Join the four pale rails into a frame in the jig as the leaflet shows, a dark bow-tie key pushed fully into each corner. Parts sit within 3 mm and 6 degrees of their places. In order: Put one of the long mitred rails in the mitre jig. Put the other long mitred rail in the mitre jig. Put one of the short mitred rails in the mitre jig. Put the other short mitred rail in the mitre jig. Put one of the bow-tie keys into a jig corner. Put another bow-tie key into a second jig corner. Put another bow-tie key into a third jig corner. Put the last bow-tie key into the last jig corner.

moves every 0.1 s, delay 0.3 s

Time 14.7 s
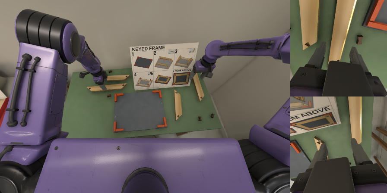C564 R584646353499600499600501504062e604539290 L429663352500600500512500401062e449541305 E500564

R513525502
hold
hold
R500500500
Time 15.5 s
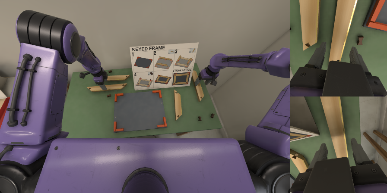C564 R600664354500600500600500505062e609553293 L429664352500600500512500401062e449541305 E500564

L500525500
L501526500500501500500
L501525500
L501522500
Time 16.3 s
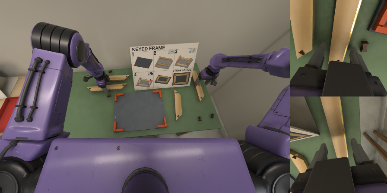C564 R600664354500600500600500505062e609553292 L429674352500600500511500401062e447549309 E500564

hold
L500500500500500500460
L500500499500500500460
L500500499500500500460
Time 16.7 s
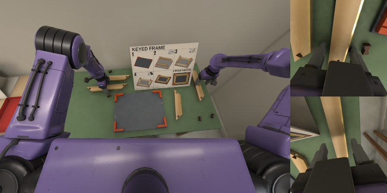C564 R600664354500600500600500505062e609553293 L429676352500600500511500401062e447551309 E500564

L500500499500500500490
L500500500500500500490
L500500500500500500490e491499501
Le480497501
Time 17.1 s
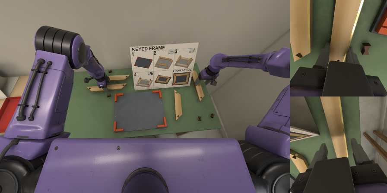C564 R600664354500600500600500505062e609553293 L429676352500600500511500401041e447551309 E500564

Le472495500
Le468495499
Le467497499
L500500500e466498498
Le467499497
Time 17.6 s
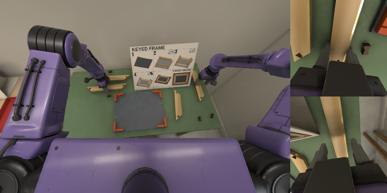C564 R600664354500600500600500505062e609553293 L429676352499600500511500401041e442550309 E500564

Le465503497
Le465504496
Le464506495
Le464508494
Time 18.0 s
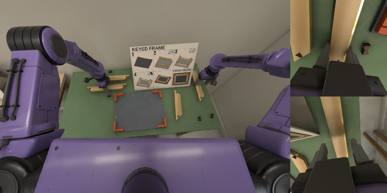C564 R600664354500600500600500505062e609553293 L429676352499600500511500401041e432549309 E500564

Le462510492
L500495500e467506491
L500486500
L504474496500502499500
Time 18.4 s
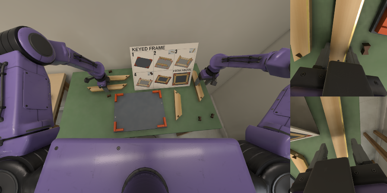C564 R600664354500600500600500505062e609553293 L429676352499600500511500401041e422551307 E500564

L511463489500507500500
L524464480500510500500
L538475473500512500500
L550488471499509500500
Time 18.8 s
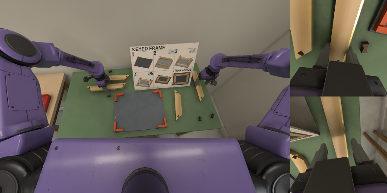C564 R600664354500600500600500505062e609552292 L430673351500600500511500401041e414550304 E500564

L558496475499504500500
L562499480499499500500
L565500483500495500500
L566501485500494500500
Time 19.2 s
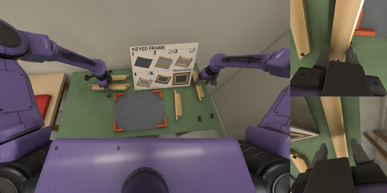C564 R600664355500600500600500505062e609552293 L440664345500600500499500400041e418540302 E500564

L566502485500493500500
L564503486500494499500
L562504486500495499500e540508502
L555505488e533509501
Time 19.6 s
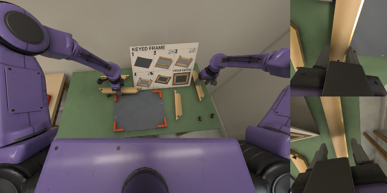C564 R600664354500600500600500505062e609552292 L460664339499600500502500400041e434537304 E500564

L546505490
L532503493
L518502495
hold
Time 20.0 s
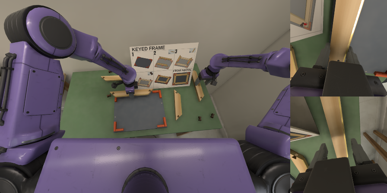C564 R600664354500600500600500505062e608553293 L480665334500600500508500400041e448539304 E500564

hold
L500499500
hold
R500501500 L500500500
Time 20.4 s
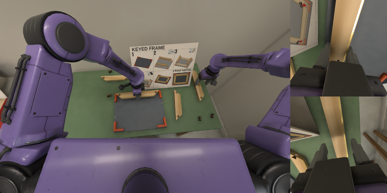C564 R600664354500600500600500505062e608553293 L488666333500600500509500400041e453540304 E500564

R500509500 L500502500500499501500
R500517499500500501500 L500506501
R500524499 L500509501
R501525499 L500512501
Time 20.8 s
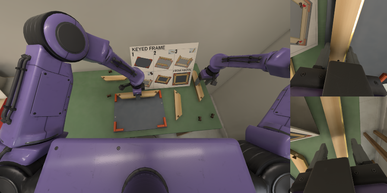C564 R600664354500600500600500505062e609553293 L488666333500600500509500400041e453540304 E500564

R500525500500500500500 L500513500
R500522500 L500513499
R499515500 L500510500
R500508500500500500460 L500508500
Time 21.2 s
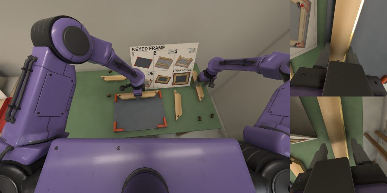C564 R600671354499600500600501505062e608557294 L488669333499600500510500400041e455542305 E500564

R500503500500500500460
R500501500500500500460
R500500499
hold
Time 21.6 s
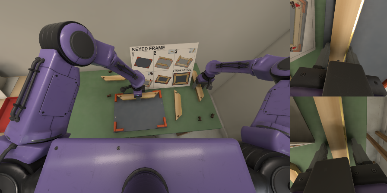C564 R600676354500600500600500505062e606560296 L488673333499600500509500400041e456545305 E500564

hold
R500500500500500500460
R500500500500500500490
R500500500500500500490 L500500499500500500529
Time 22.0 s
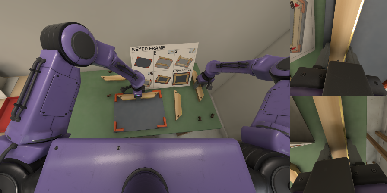C564 R600676354499600500600501505042e606561296 L488673333499600500510500400041e456546306 E500564

R500500500500500500490
hold
hold
R500498500 L499498500
R500488498 L497489501
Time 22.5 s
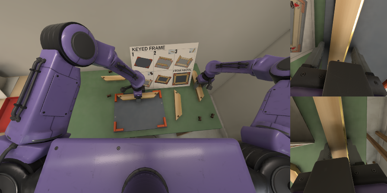C564 R600676354500600500600500505041e606561296 L488673333499600500510500400070e456546306 E500564

R499477494500502500500 L492479503500499500500
R499466480500507500500e512467481 L476475507500495500500
R497463462500512500500e516459472 L459476512500492500500
R495471445500516500500 L446484521
R491483434500518500500 L440491531500496499492
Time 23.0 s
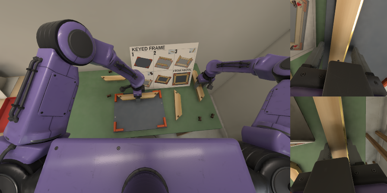C564 R600674354500600500600500505041e607558295 L487671333499600500510500400070e455543305 E500564

R486493428499517500500 L441496540500502499500
R480498428499512500500e491463485 L444499547500506500500
R470499431499505500500e481466495 L448499552500508500500
R460500437499496500500e467469507 L451499554500507500500
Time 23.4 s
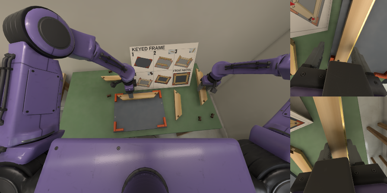C564 R599664340500600501599500490041e611545287 L473664339499600500516500401063e443539305 E500564

R449499446499486500500 L454499556500505500500
R441499455499476500500 L458499555
R433499466499468500500e424482531 L465499549501502500500
R429500472499461501500e438492525 L473500539
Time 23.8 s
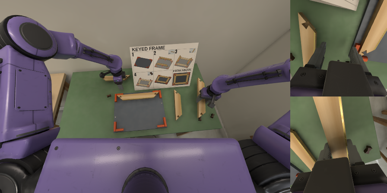C564 R591664318500600501598500481041e606533284 L456664355500600499510499400062e428546307 E500564

R426501477499458501500e454501520 L484500525
R426501481500456501500
R427501483500455501500
R426501484500454501500
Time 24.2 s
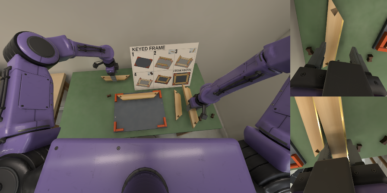C564 R571663305501600500599499512041e584526293 L444664371500600499507499400062e423556309 E500564

R425501483500454501500
R424501482500454501500 L499500500500500500500
R425502481500454501500e447509502
R427502480500454501500e453512501
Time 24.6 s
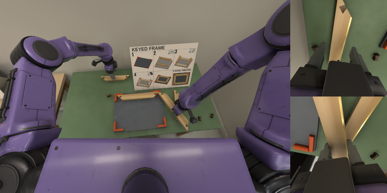C564 R547664300500600500581500558041e568528298 L442664374500600500506500400062e422559310 E500564

R428502480500454501500e460516502
R431502481500456501500e467519503
R440502483500462501500e479522507
R452501486500471501500e490523510
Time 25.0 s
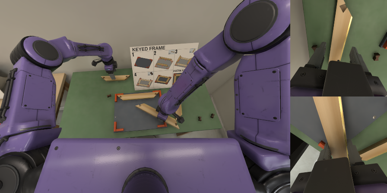C564 R524665294501600500542500591041e551531299 L442664374500600500506500400062e423559309 E500564

R470500491500482501500e497517508
R485500496500491501500e500510505
hold
R498499500500499501500
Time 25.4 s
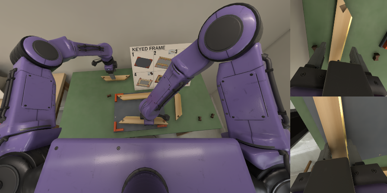C564 R504666288501600500499500600041e542537301 L442664374500600500506500400062e423559309 E500564

R499499500
hold
R501502500 L500505500
R501506500e501508504 L500513500
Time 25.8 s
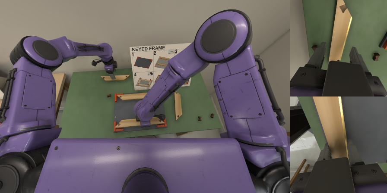C564 R500666287500600500491500600041e542540302 L442664374500600500506500400062e423559309 E500564

R501510500e503514507 L500521500500501500500
R501513500e503517508 L500525500
R501514500e503518508 L500526500
R501513500e503517507 L500524500
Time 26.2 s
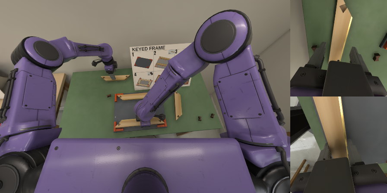C564 R500666287500600500491500600041e542540303 L442665374500600500506500400062e423560310 E500564

R500512500e505518508 L500519500
R500509500e506517507 L500512499
R500506500e505513505 L500505500500500500460
R500503500e504508503 L500502500500500500460
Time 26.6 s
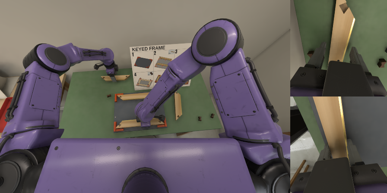C564 R500670287500600500491500600041e543546305 L442672374500600500506500400062e424566310 E500564

Re502504501 L500500500500500500460
L500500500500500500490
R500501500500500500529 L500500500500500500490
R500500500 L500500500500500500490
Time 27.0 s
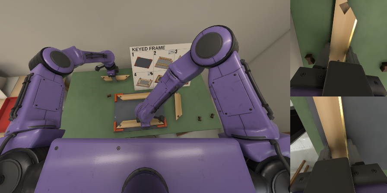C564 R500673287500600500491500600041e545550307 L442676374500600500505500400041e425569311 E500564

hold
hold
R501493500500499500500 L500494499500499500500
R504483502500498500500 L501483498
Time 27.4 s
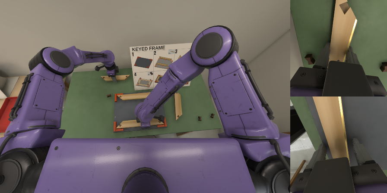C564 R500673287500600500491500600070e545550307 L442676374500600500505500400041e425569311 E500564

R514476508500490500500 L503471490500493500500
R531475516500479500500e543479500 L507463475500483500500
R547481525500467500500e560484501 L511466458500472500500
R558489532500460500500 L514477445500463500500
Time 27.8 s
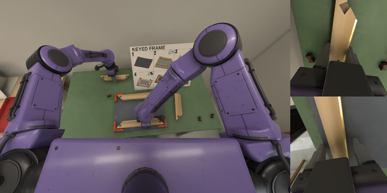C564 R501670287500600500489500599070e546549307 L442674374500600500506500400041e425567310 E500564

R564495535500456500492 L516489436499458500500
R565498536500454500500 L515496432498455500500
R565499535500453500500e568499485 L514499431498454500500
R565499536501453500500e567501480 L514500430499453500500
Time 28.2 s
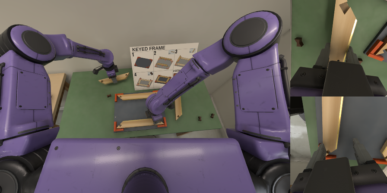C564 R515665296500600500456500590068e562543307 L446664362500600501536501407041e424550308 E500564

R565499536501454500500e564504476 L515501430499453500500
R565499535501455500500e559506473 L515502430499453501500
R559500531500459499500e551508474 L515503432499454500500
R549500526500465499500e540508478 L514504433499455500500
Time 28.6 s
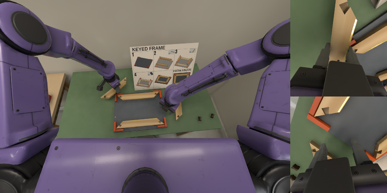C564 R536664307499600500417499556062e584542303 L451664340501600500577500436041e434536303 E500564

R534500519500475499500 L512505440500459500500
R519499511500485500500 L509505450500466500500
L506504464500476500500
hold
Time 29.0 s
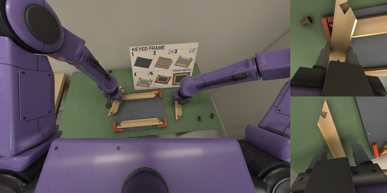C564 R554664317499600500401499516062e601544295 L456665318500600500598500482041e447529298 E500564

L502501491499494500500
hold
hold
hold
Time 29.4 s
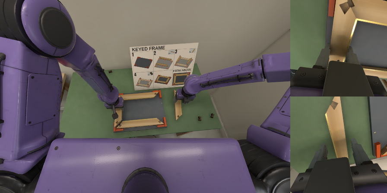C564 R557664319499600500400499507062e606546292 L458666307500600500600500508041e455528296 E500564

R500509500 L499502500500501500500
R500518500500500499500 L498505500
R500525500 L498509500
R499526501 L499511500
